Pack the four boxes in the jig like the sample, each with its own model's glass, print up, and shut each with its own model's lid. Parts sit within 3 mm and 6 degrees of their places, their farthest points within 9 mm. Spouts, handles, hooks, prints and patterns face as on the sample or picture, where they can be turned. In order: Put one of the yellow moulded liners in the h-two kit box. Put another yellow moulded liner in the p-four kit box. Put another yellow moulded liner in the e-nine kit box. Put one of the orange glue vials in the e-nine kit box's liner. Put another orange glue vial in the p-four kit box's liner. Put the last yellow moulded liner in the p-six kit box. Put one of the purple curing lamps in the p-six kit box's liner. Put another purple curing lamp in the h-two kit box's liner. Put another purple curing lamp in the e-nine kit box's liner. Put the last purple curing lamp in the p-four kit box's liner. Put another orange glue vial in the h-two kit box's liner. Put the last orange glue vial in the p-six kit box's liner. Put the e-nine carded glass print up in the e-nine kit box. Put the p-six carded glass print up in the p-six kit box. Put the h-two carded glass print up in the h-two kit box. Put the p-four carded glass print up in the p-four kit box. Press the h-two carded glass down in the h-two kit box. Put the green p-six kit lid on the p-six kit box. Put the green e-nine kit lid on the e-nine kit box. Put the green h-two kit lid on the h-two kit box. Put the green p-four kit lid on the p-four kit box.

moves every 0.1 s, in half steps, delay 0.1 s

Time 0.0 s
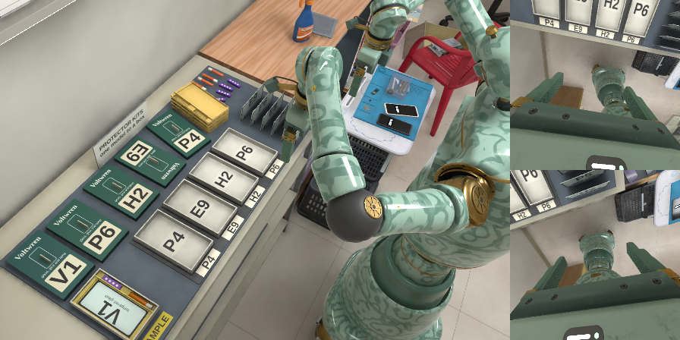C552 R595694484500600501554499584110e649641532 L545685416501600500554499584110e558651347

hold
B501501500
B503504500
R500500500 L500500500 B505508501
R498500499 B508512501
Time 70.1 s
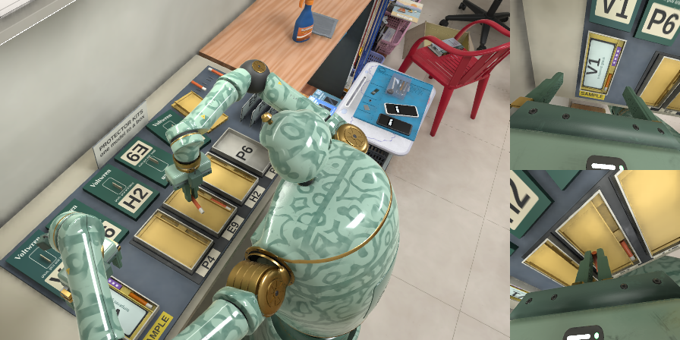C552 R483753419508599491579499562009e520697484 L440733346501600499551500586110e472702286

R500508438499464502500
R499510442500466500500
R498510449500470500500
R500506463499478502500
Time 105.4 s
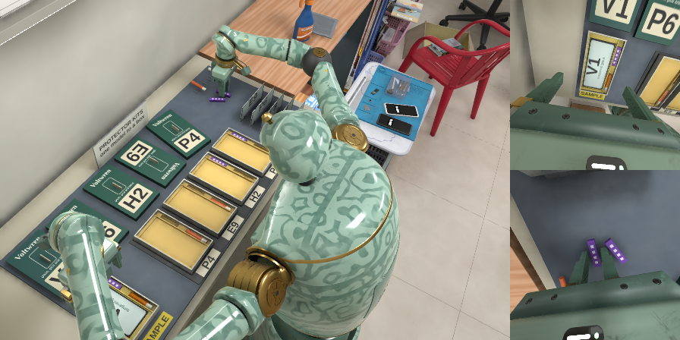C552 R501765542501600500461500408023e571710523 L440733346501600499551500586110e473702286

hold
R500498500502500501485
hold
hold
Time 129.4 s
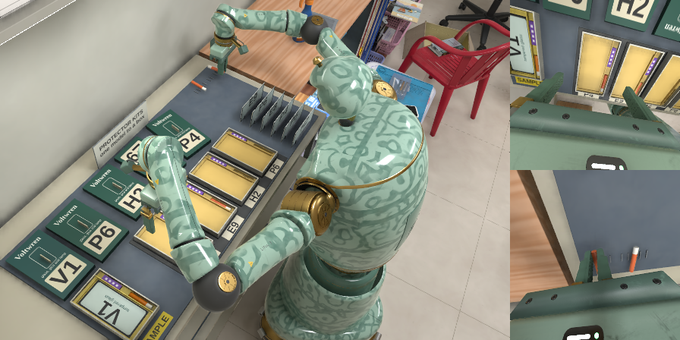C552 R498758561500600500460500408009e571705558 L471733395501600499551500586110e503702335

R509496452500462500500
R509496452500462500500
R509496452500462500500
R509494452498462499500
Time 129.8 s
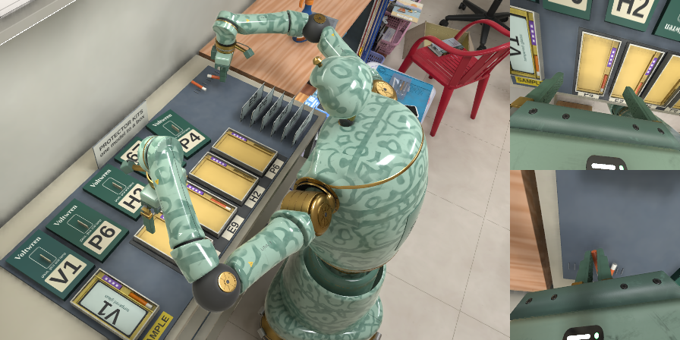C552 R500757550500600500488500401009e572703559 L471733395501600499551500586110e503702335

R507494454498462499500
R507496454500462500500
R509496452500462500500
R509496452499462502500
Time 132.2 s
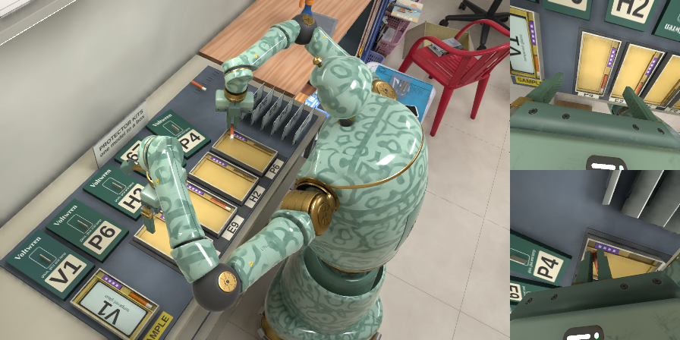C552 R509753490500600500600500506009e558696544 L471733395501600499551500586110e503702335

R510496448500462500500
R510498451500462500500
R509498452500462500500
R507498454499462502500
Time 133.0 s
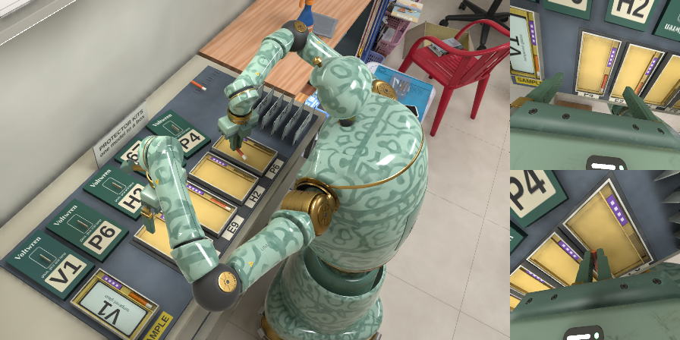C552 R512753468500600500580500560009e550693531 L471733394501600499551500586110e503702335

R507506454498462499500
R507506454499464502500
R508508457499466502500
R507506467500472500500
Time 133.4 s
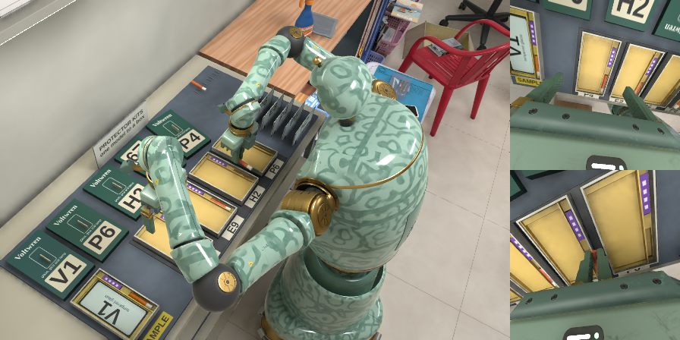C552 R514755458500600500559500580009e547693523 L471733394501600499551500586110e503702335

R505504478500482500500
R503500490500492500500
hold
hold
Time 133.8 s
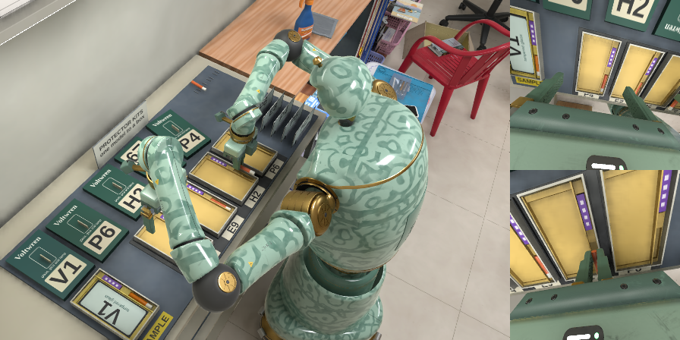C552 R515756454500600500550500587009e545694519 L471733394501600499551500586110e503702335

R500500500
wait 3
R498512499
R496522499499498502500
R497520500
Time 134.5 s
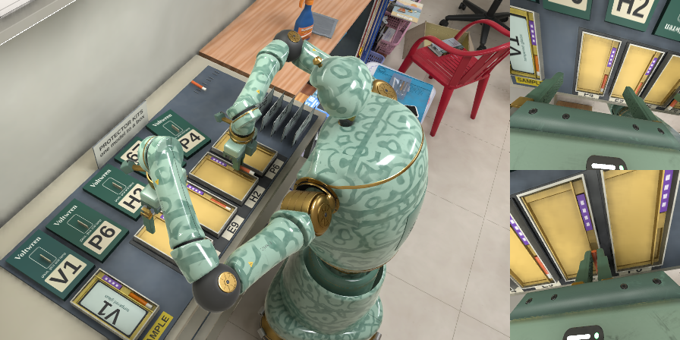C552 R514757454500600500550500587009e545694519 L471733394501600499551500586110e503702335

R500514500
hold
R500502500
hold
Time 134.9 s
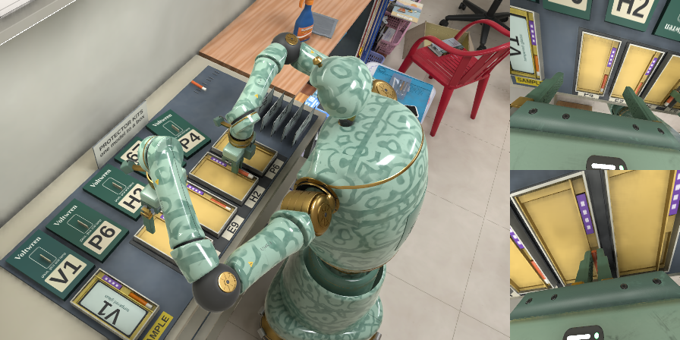C552 R514761454500600500549500587009e544696519 L471733394501600499551500586110e503702335

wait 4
R502500501502500501513
hold
hold
hold
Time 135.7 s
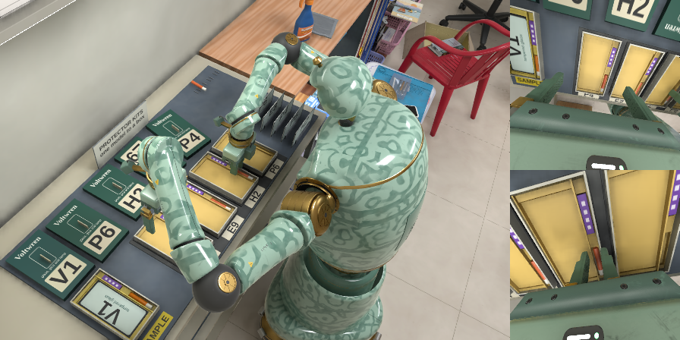C552 R514761454499600500549500587022e544696519 L471733394501600499551500586110e503702335

R502490501
R500470503
R497464510500506500500
R492476522500512500500
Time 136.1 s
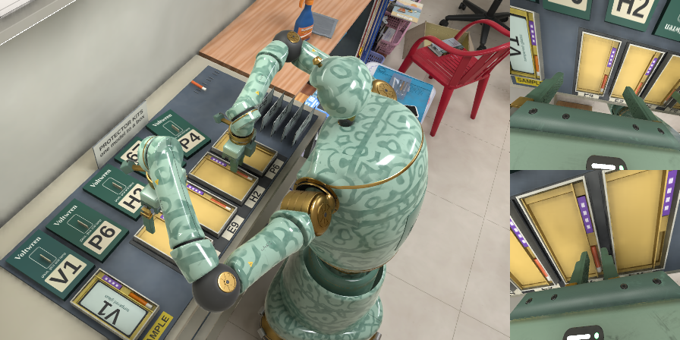C552 R513757455499600500549500587022e545694519 L471733394501600499551500586110e503702335

R486488538500520500540
R481496557500530500540
R477498567500534500540
R475500570500536500525
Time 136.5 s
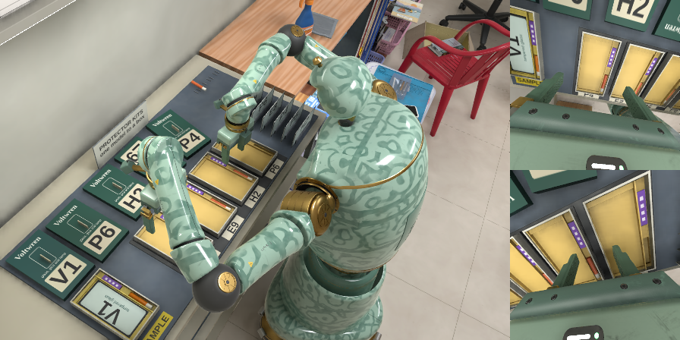C552 R510754465499600500565500576062e547693525 L471733394501600499551500586110e503702335

R473500572501536498500
R475498573501536498500
R475498573500538500500
R473498572500538500500
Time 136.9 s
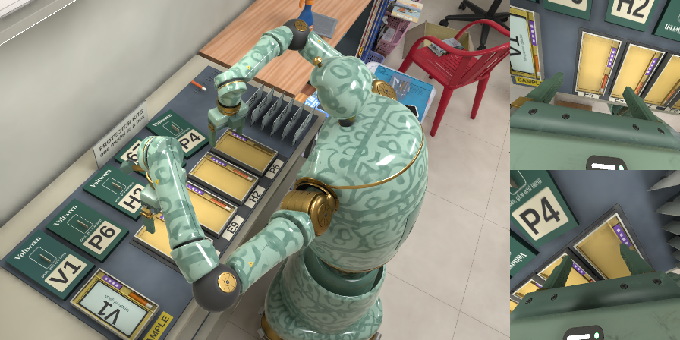C552 R504754480500600500583500556087e552694533 L471733394501600499551500586110e503702335

R472498573500536500500
R475500573502536501500
R475500573502536501500
R473498572500536500500
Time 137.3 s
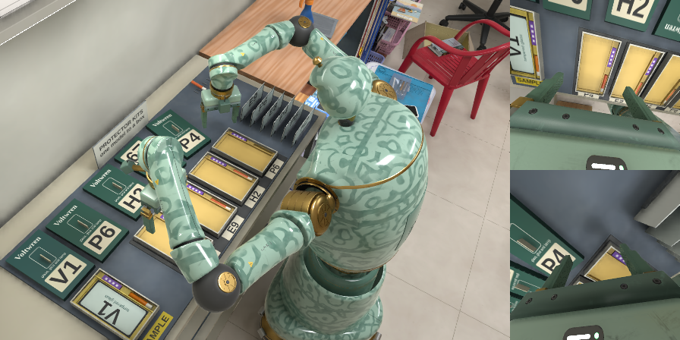C552 R498754497500600500595500530087e555695540 L471733394501600499551500586110e503702335

R473498572500538500500
R473498572502536501500
R475498573503536500500
R476500572501536498500
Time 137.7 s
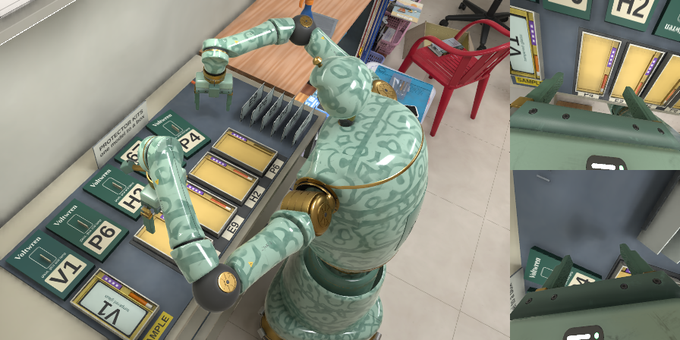C552 R492754513500600500600500502087e558696543 L471733394501600499551500586110e503702335

R476500566500536500500
R479500559502536501500
R482498550502534501500
R483500548500528500500
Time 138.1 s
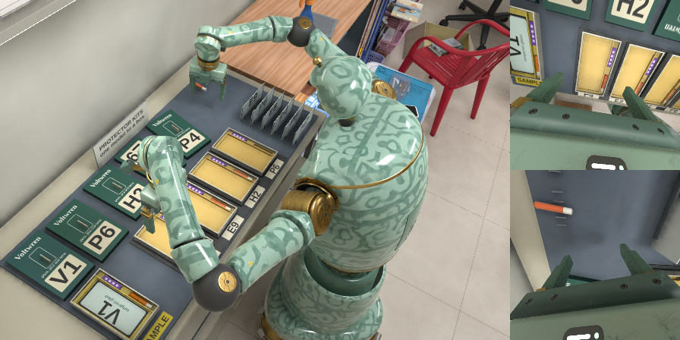C552 R487754527500600500597500474087e557698544 L471733395501600499551500586110e503702335

R481506554500526500500
R476510569502528501500
R475510570502528501500
R478512560500526500500
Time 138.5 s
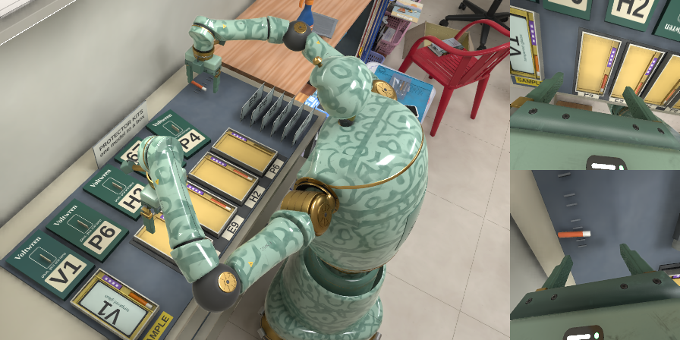C552 R482755540500600500589500454087e555700542 L471733395501600499551500586110e503702335

R484510544502522501500
R490506528502516501500
R494502516
R498500506502502501500
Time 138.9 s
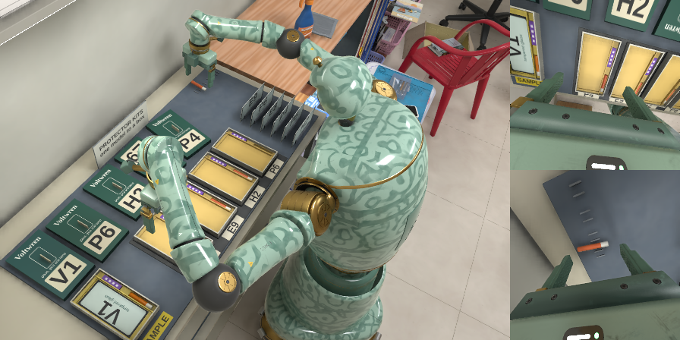C552 R479758549500600499581500442087e551705537 L471733395501600499551500586110e503702335

hold
hold
hold
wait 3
R502508501500500500488
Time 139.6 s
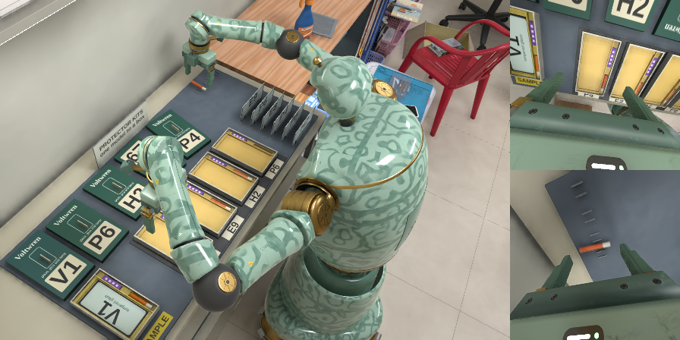C552 R479758549500600500581500441087e550705537 L471733395501600499551500586110e503702335

R502516501
R503520500
R503518500
R502522501
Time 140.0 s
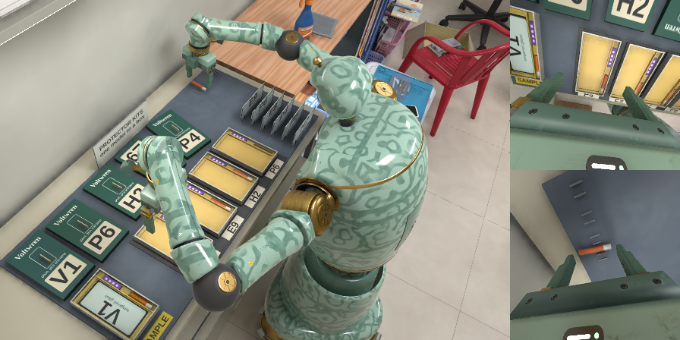C552 R479761549500600500581500441075e550707538 L471733395501600499551500586110e503702335

R502526501
R500518500
hold
hold
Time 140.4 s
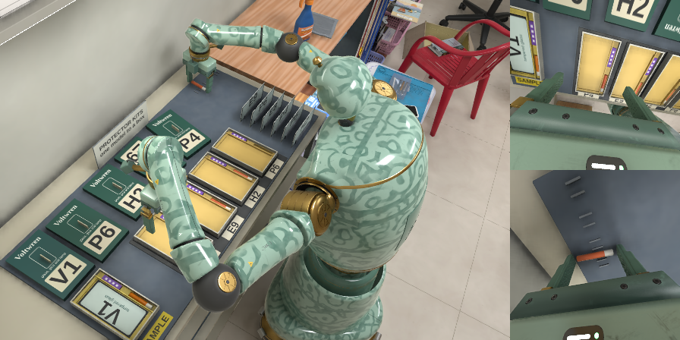C552 R479766550500600500581500441075e550709538 L471733395501600499551500586110e503702335

R503498500500500500483
hold
hold
hold
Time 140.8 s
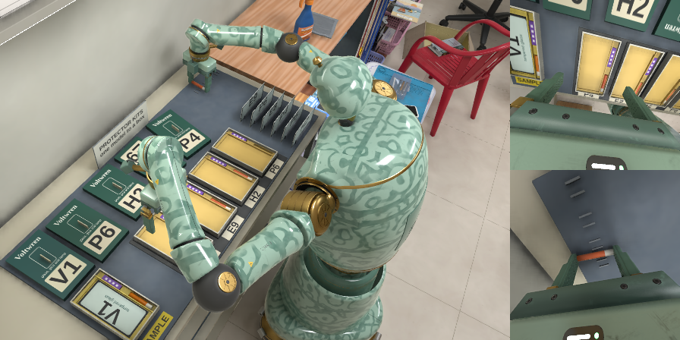C552 R479766550500600500581500441064e551709539 L471733394501600499551500586110e503702335

R501494498500500500494
R501476498
R505456494
R522448471
R542450447500498500500
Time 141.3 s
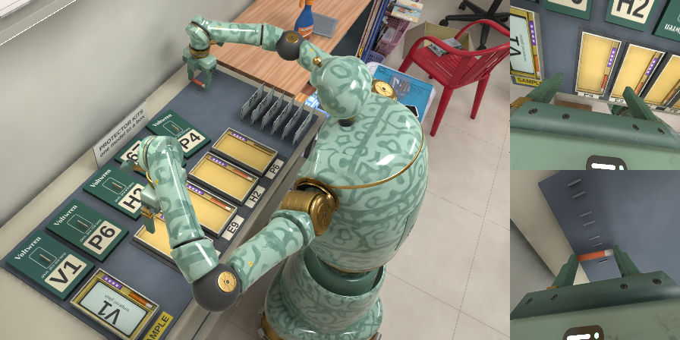C552 R479761549500600500581500442064e551706538 L471733395501600499551500586110e503702335

R555454431498496499500e552460547
R562458424498496499500e546468539
R563460422498496499500
R563462422
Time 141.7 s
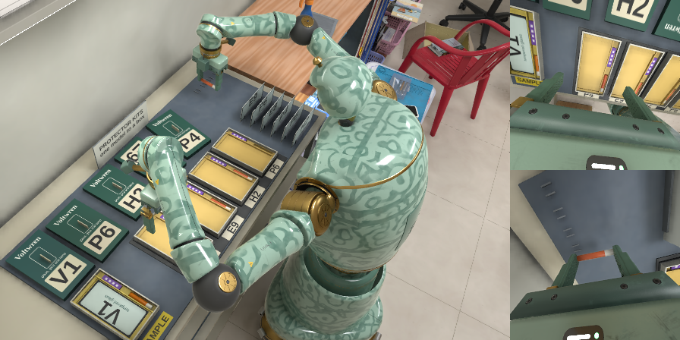C552 R490751535500600501582501443064e561697548 L471733395501600499551500586110e503702335

R563466422498496499500
R563470422
R563478419498496499500
R565488416
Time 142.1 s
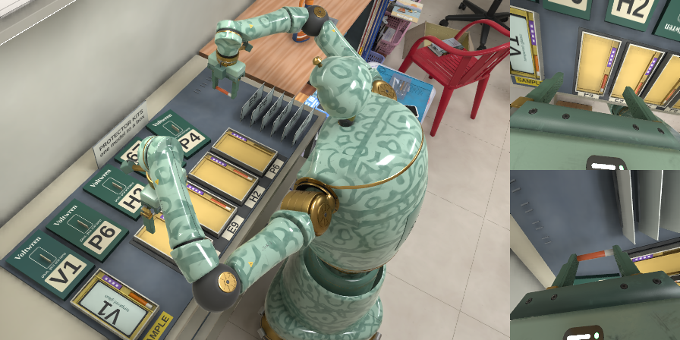C552 R503744519499600501584501445064e568691551 L471733394501600499551500586110e503702335

R565498416498496499500
R564508418498496499500
R564522421498496499500
R563532422498496499500
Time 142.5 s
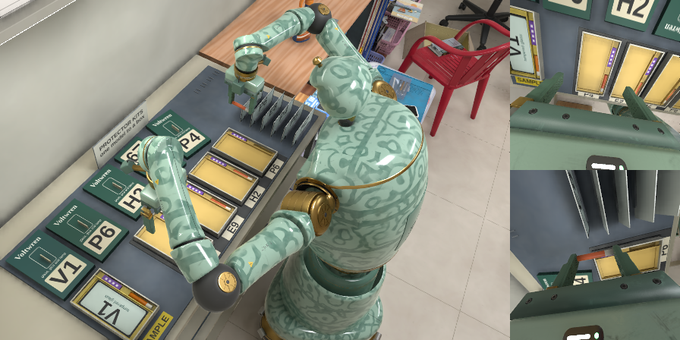C552 R517744501500600501585501448064e569690552 L471733394501600499551500586110e503702335

R556538427
R551538433498498499500
R544534445
R535526459498498499500
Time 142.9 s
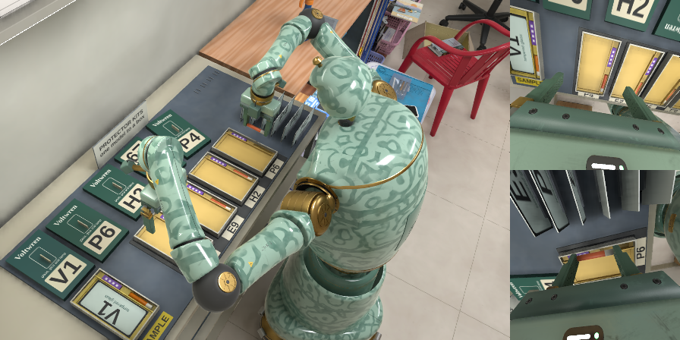C552 R529751486500600501586500449064e564694549 L471733394501600499551500586110e503702335

R524518471
R514510483
R506504492
R503500497
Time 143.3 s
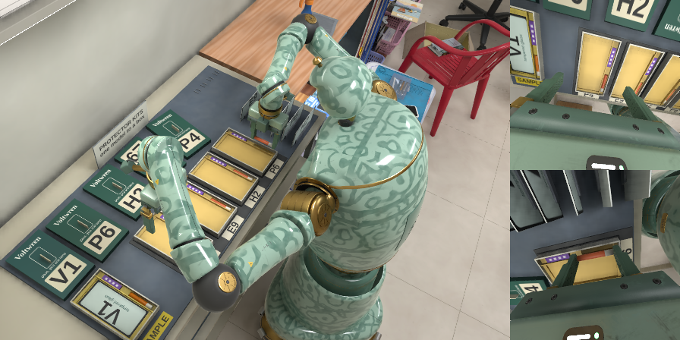C552 R535756479500600500587500450064e560697546 L471733394501600499551500586110e503702335

hold
hold
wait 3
R500512497499498502500
R501522496
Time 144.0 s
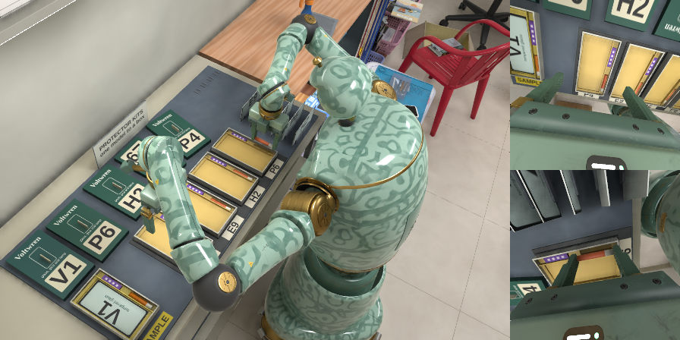C552 R535756479500600500587500450064e560697546 L471733394501600499551500586110e503702335

R501520496
R500512497
R501506498
hold
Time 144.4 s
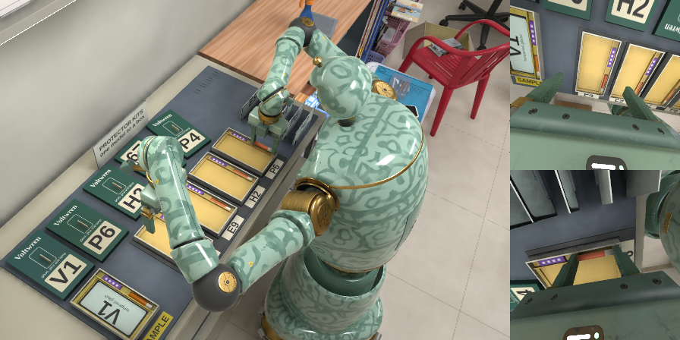C552 R534760478500600500587500451064e559699546 L471733394501600499551500586110e503702335

R502500501
hold
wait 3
R501498498500500500511 L510498522500508500460
R501496498 L521498546500516500460
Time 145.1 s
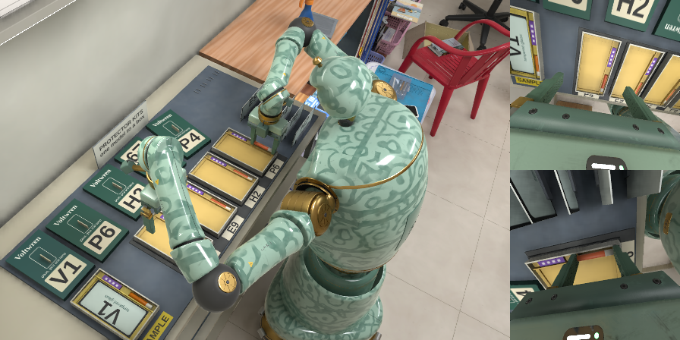C552 R535761478500600500587500451064e559700546 L471733394501600499551500586110e503702335

R502476504 L531498568500524500460e472478536
R505454510 L538496585500532500460e467468548
R514438530 L544496594502534501464e465462560
R525434557 L545496598503536500500e465462570
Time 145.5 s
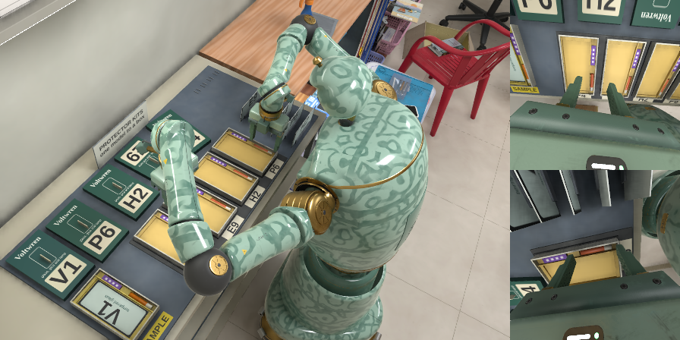C552 R535755479500600500587500451075e560697547 L477732408501600499565501576032e497697343

R533442575 L544498600501536498500
R538454585 L544498600501536498500
R542464590 L544496600503536500500
R544474594503500500500 L544496600503536500500
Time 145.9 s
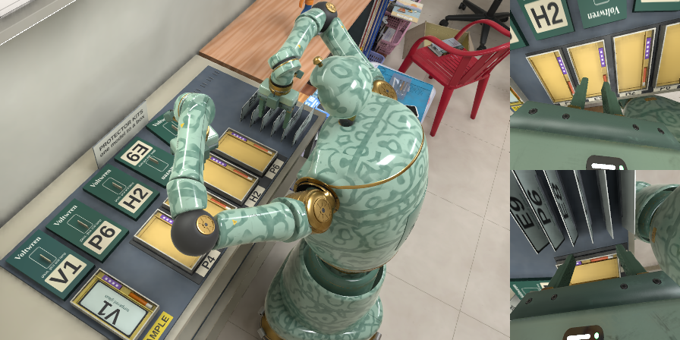C552 R542743494500600499587500451075e577691558 L486732430501600498583500556026e490688359

R545478596 L544496600502536501500
R544480597 L544496600502536501500
R544480597 L544496600503536500500
R542480596 L542496599503534500500
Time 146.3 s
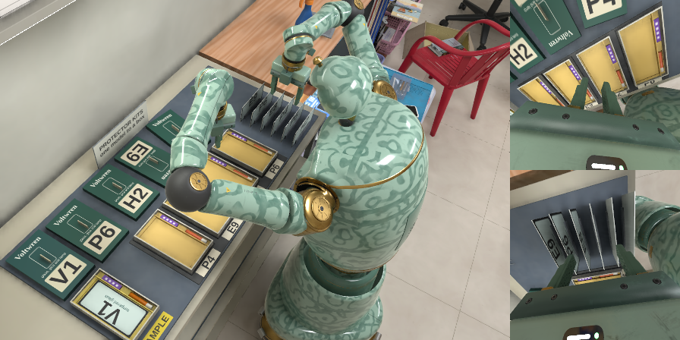C552 R551738515499600499587500451075e600692567 L496731452500600499595500531026e485683381

R542478596 L542498599501534498500
R545480596 L544498600500536500500
R545482598 L544496600502536501500
R544484597504500498500 L544496597503536500500
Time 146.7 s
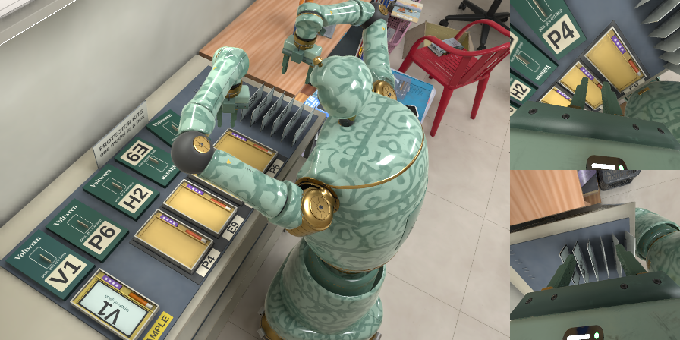C552 R560733535499600499587500451075e622696570 L505731474501600499600499504026e487682404

R542492593 L537496589503534500500
R540502586 L532498580502532501500
R533510572 L530500570502530501500
R525512557 L527502562502526501500
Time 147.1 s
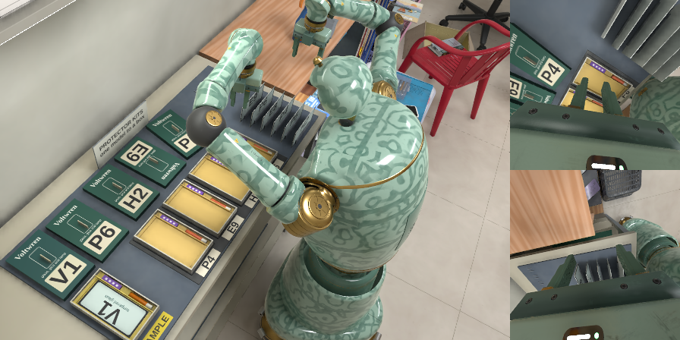C552 R569731555499600499587500451075e636703569 L514731493501600499598499478026e493684425

R517508538 L527504567502522501500
R512506523 L531508575502522501500
R507502514 L530512570502520501500
R502500504 L525512555503518500500
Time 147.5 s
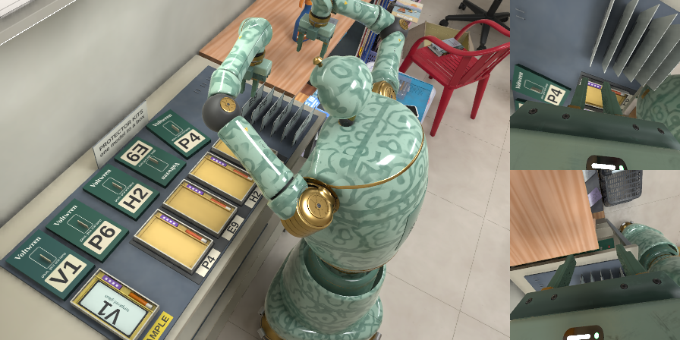C552 R574733564500600500587500451075e640706569 L521732508500600499592499460026e501688440

L514508536503514500500
L508504522502508501500
L505500510
L503498503
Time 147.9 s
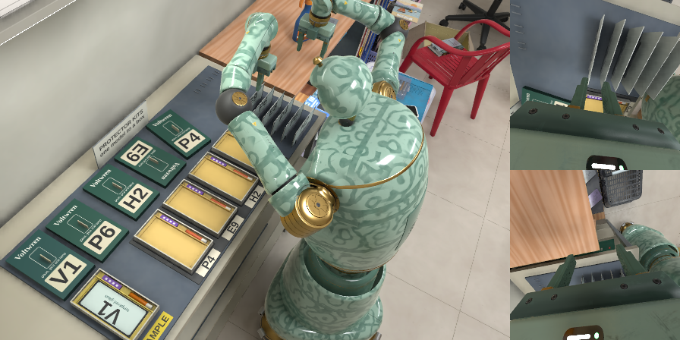C552 R574734565500600500587500451075e640706569 L525734517501600499587499451026e508692448

L500498500
hold
hold
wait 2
L500514503502500501490
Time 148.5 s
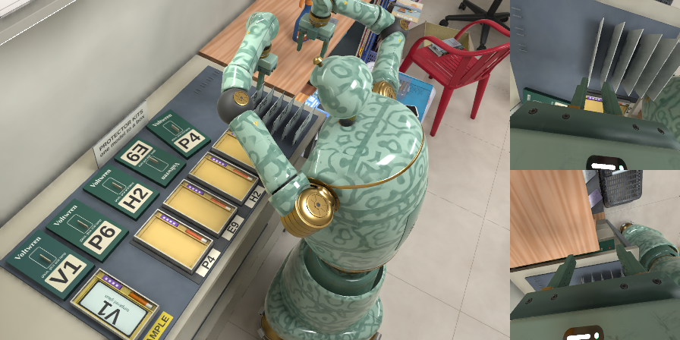C552 R574734565500600500587500451075e641706569 L525734518500600500587500451026e508692448

L498532506
L495546509
L497550510500502503500
L498542509
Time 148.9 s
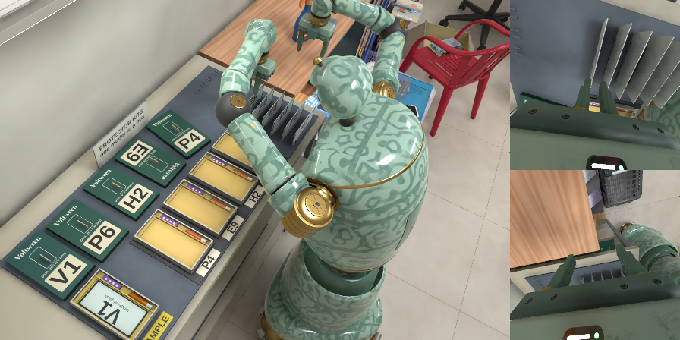C552 R574734565500600500587500451075e640706569 L524742520500600500587501451016e507696449

L500530506502500501500
L500526503
L500526500e492526501
L498524499e493522502
